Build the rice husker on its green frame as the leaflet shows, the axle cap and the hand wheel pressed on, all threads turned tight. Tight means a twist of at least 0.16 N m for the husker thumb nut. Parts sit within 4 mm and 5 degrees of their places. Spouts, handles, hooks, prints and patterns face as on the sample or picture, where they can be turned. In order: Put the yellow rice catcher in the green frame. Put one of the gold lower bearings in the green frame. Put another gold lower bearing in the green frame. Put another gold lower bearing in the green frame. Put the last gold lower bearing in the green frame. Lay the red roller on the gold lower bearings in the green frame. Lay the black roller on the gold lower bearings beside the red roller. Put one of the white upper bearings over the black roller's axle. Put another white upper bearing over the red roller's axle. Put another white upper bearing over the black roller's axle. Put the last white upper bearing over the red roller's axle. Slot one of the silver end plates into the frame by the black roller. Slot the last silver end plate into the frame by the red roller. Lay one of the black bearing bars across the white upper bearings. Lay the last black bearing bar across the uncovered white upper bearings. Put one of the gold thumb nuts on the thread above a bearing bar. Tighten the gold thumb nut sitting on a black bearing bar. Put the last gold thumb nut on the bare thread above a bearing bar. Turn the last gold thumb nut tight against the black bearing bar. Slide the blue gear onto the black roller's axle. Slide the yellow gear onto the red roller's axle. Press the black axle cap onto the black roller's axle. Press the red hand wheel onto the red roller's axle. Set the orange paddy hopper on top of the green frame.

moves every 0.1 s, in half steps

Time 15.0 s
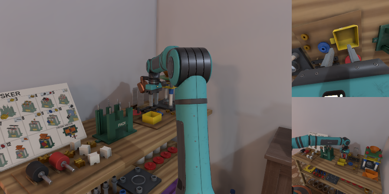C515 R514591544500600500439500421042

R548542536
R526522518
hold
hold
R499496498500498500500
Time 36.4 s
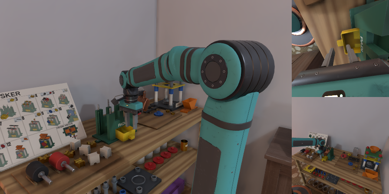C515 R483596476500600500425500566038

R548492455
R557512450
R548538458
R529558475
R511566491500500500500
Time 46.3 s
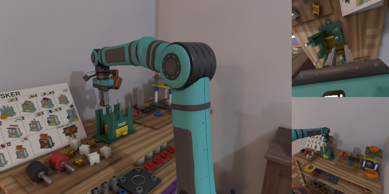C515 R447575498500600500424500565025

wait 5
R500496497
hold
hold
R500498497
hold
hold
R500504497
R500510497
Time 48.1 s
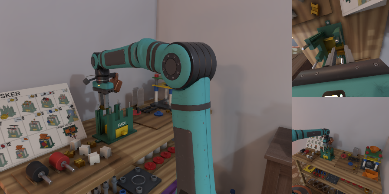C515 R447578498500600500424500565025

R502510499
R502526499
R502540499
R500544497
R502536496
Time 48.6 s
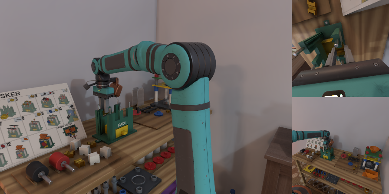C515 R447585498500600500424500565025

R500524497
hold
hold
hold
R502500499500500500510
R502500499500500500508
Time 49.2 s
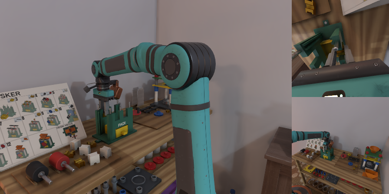C515 R447588498500600500424500565029

hold
hold
R500496497
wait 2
R500476497
R502454499
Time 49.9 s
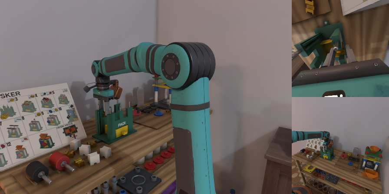C515 R447586498500600500424500565033

R502422499
R500408497
R498406491500502500500
R494420481500504500500
R486444456500516500500
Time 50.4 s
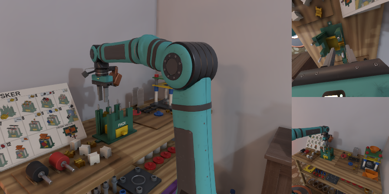C515 R446568496500600500425500566033

R475468429498526501512
R462490399499538501500
R453506383500544500500
R449524374500546500500
R448536377500546500500
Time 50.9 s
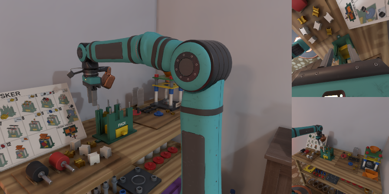C515 R437568473500600501448500585045

R449550381499546502500
R452560386499546502500
R454574390499544502500
R456582397498544499500
R460590406498542499500
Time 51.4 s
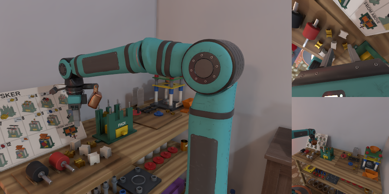C515 R426583449500600501480500598045

R462590415498540500500
R472578435500530502500
R481558454500522502500
R491534475
R496514490
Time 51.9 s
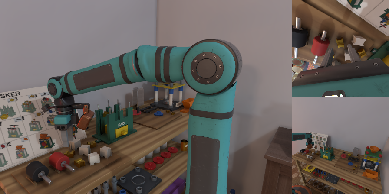C515 R421598437500600501500499600045

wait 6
R502498500
hold
hold
R502514500
R502532500
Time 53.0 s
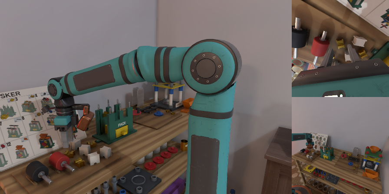C515 R421599437500600500499500600045

R502546500
R502548500
R504544500
R502538500
R502524498
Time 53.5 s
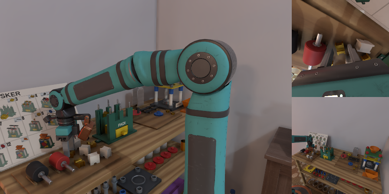C515 R421609438500600500499500600045

hold
R502500498
R502498500500500500460
R502498500500500500460
R502498500500500500461
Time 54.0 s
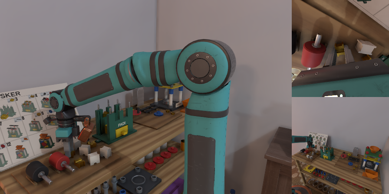C515 R421610438500600500499500600025

hold
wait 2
R502480500
R502460502
R504434508500498500500
R506418518500496500500
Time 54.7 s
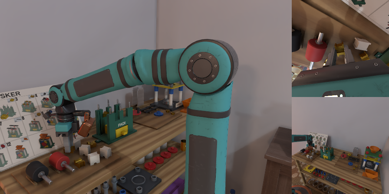C515 R421603438500600500499500600025

R512404536500490500500
R519394554500484500500
R528394571500478500500
R533398582500474500500
R540410590500470500500
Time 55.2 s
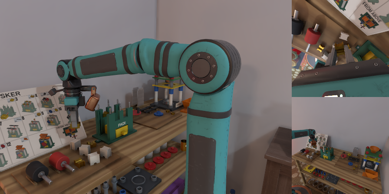C515 R426581452500600500484500599025

R543418595500468500500
R551428599502466500500
R553434603502464500500
R556444606502464499500
R558452610501462498500
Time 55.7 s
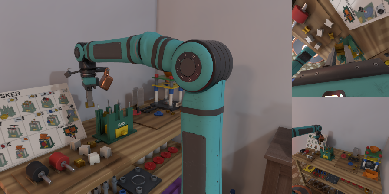C515 R437566475500600500458500591025

R561460611501460498500
R564466614502460501500
R566474614502460501500
R564480610503460499500
R556490595501462498500
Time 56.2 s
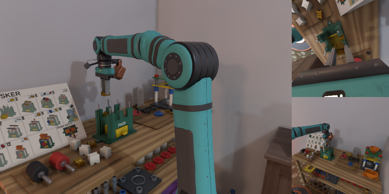C515 R451560500499600500433500574025

R547498574501468498500
R530516546501480499500
R518530525
R505550506
R501562502500500500500
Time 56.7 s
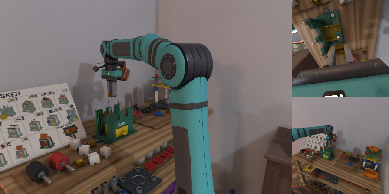C515 R456566509500600500424500565025

R500564497
R500554497
R500532497
hold
hold
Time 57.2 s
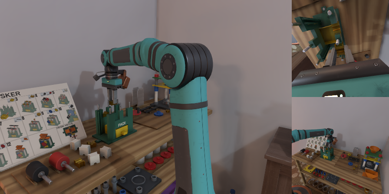C515 R456575509500600500424500565025

hold
hold
hold
R500496497
R499496496
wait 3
R503504497
R503510497
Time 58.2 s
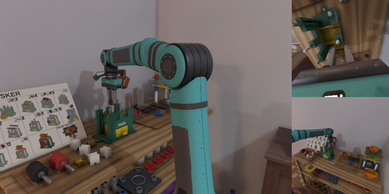C515 R456575508500600500424500565025

R503514497
R500510497
R500506497
hold
hold
R499498498
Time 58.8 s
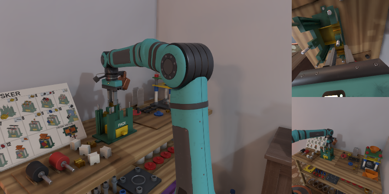C515 R456577508500600500424500565025

R499492498
R499494498
R500496497
R502502496
R500506497
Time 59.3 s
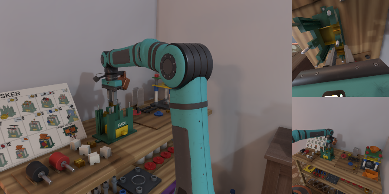C515 R456577508500600500424500565025

hold
R502500499
hold
hold
hold
R500512497
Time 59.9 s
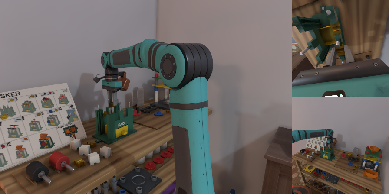C515 R456578508500600500424500565025

R500526497501498502500
R500540497
R500542497
R500536497
R499524498
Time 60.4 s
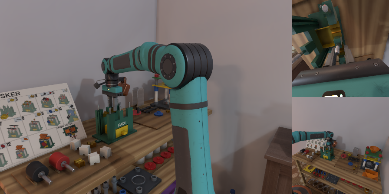C515 R456586508499600500424499565025

R502510499
hold
R502498499
hold
hold
R500498497500500500510
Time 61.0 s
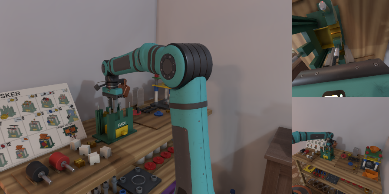C515 R456588508499600500424500565025

R500498497500500500508
hold
hold
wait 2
R500478497
R500454497
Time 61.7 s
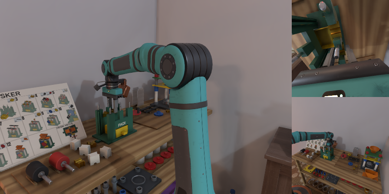C515 R456587508500600500424500565033

R502422499
R502406499
R500404497500498500500
R498416491500496500500
R494434484500486500500
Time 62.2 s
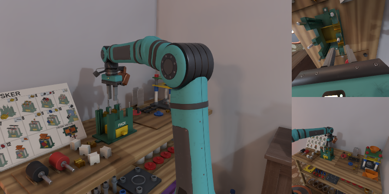C515 R456569508499600500423500564033

R491450474500476500500
R485468456500464500500
R480480435500456500500
R473494415500452500500
R471506402500452500500
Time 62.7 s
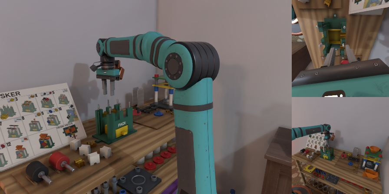C515 R453562498500600500409500541033

R468520391500452500500
R469528386500452500500
R468536380500452500500
R467542378500454500500
R468548375498454500500
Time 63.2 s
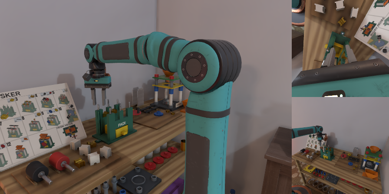C515 R445569473500600501400500506033

R469550376498454502500
R472554378498452502500
R472554379500452502500
R475556382500452500500
R476556385500452500500
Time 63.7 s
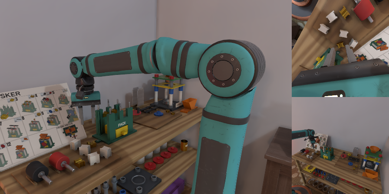C515 R438581446500600501405500469033

R482556393497452501500
R486554401499452502500
R493550416499454502500
R498542429499456502500
R504530452499464502500
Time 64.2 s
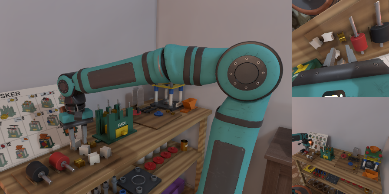C515 R435593425500600501422500437033

R505520471499474502500
R505508488500486500500
R504502496
hold
hold
hold
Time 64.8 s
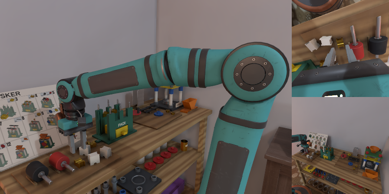C515 R436596422500600500430500428033

hold
hold
R503498500
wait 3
R500512500
R500526500
R500540500
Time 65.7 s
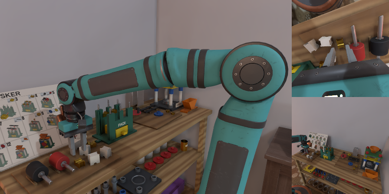C515 R436599422500600500430500428033

R500542500
R501542499
R501540499
R501536499
R503530500
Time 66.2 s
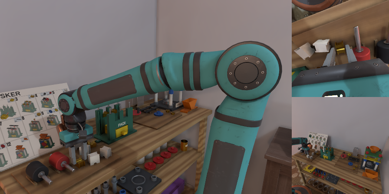C515 R436608422500600500430500428033

R503518500
hold
R501500499
R501498499500500500467
hold
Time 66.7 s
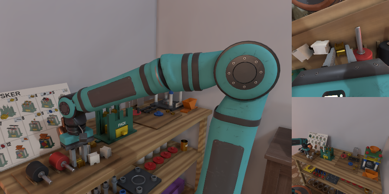C515 R436610422500600500430500428025

hold
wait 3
R501480499
R501458501500502500500
R504436510500508500500
R508424523500516500500
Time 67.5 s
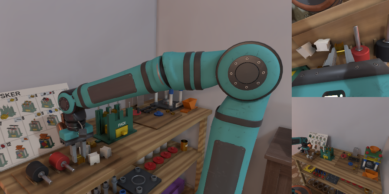C515 R436605422500600500429500429025

R516416541500528500500
R521410553500538500500
R526412562500546500500
R530418563500546500500
R531426563500546500500
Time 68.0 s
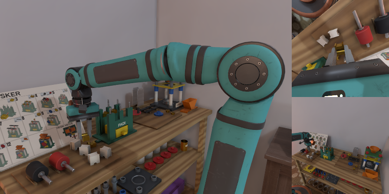C515 R440586434500600500412499452025

R533432561500546500500
R533438562501546498500
R534444562501546498500
R536450563501546498500
R535456563502546500500
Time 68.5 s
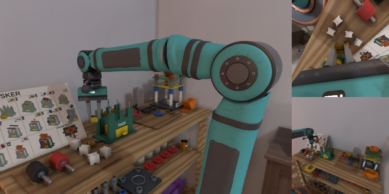C515 R448573448500600499401500486025

R536460562502546500500
R536466561502546500500
R536470562500546498500
R537476564500546498500
R536480566500546500500
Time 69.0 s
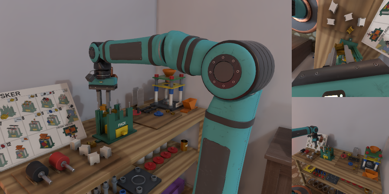C515 R455566462500600500402500521025

R535488564500546500500
R532492566502546499500
R531498565502546499500
R525504563502544499500
R522510556500540500500
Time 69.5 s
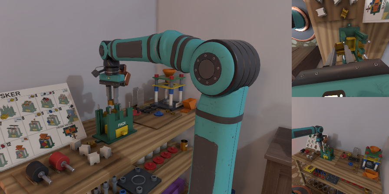C515 R462565477500600500416500554025

R516524542500528500500
R510536527500516500500
R503544510
R501544502
R500530497
